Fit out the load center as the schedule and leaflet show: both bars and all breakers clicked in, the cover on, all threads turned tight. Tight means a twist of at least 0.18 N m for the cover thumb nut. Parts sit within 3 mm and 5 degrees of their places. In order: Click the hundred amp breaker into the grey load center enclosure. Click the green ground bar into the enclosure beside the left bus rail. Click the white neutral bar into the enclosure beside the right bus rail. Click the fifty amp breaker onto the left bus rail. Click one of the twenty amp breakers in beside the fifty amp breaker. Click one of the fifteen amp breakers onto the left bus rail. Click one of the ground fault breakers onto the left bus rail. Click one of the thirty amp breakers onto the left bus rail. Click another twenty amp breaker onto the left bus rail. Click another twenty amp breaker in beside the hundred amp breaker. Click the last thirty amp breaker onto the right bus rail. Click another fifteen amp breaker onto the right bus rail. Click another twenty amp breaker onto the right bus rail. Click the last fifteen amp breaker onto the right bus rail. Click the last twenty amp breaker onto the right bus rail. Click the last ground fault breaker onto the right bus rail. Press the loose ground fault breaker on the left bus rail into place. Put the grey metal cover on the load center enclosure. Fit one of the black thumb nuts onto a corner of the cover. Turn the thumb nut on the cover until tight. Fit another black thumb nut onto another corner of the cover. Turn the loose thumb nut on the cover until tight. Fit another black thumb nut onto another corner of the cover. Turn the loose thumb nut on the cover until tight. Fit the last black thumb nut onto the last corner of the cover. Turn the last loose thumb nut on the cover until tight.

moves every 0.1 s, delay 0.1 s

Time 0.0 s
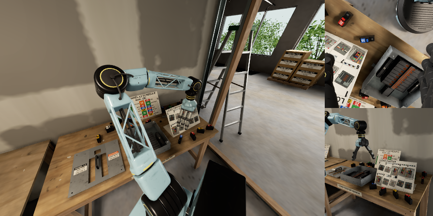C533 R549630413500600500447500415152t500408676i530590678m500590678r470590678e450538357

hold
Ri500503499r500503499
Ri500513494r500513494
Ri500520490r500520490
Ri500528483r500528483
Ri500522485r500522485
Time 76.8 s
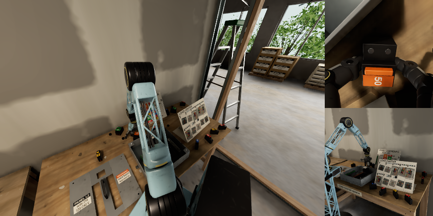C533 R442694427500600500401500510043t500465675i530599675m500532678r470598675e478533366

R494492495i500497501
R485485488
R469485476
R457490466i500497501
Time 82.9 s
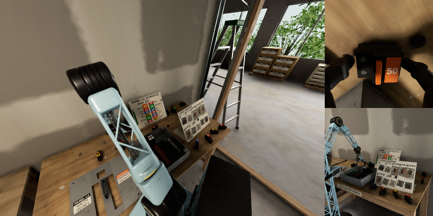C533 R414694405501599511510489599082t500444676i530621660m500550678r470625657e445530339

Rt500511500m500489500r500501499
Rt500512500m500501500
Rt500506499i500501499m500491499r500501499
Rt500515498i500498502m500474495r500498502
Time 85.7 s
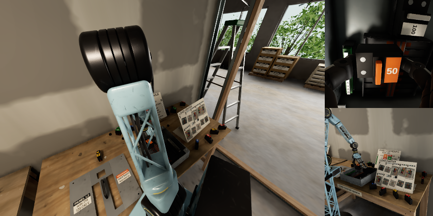C533 R476672385508600506578490562069t500453676i530605672m500545678r470606672e480508314

R506516498
hold
R501499500
hold
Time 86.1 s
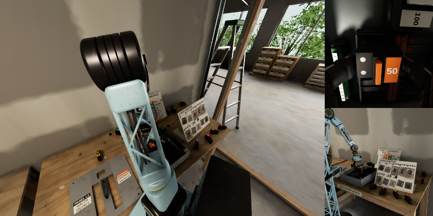C533 R479678384509599506580489559069t500452676i530605672m500545678r470606672e476510320

R499500501
R495502503
R492505506
R493508506
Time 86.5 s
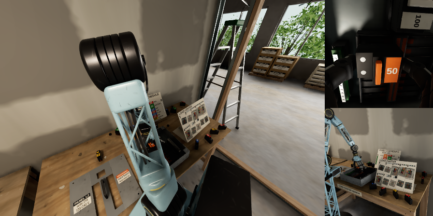C533 R477679385509599506580489559069t500452676i530605672m500545678r470606672e475511321

R497509504
R499508502
R500508501
R500509500
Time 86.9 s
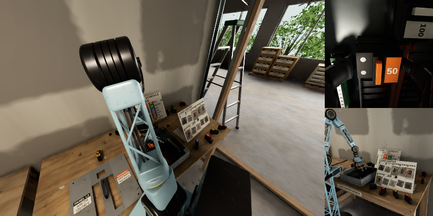C533 R476683387509599506580489559069t500453676i530605672m500545678r470606672e471513325

R500509500500501500500
R500510500
R500513500
hold
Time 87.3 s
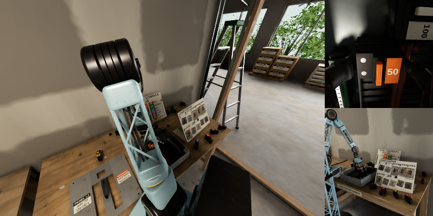C533 R476685387509599506580489559069t500454675i530605672m500546677r470606672e470514328

hold
R500511501
hold
R500510501
R500503501
R500497501
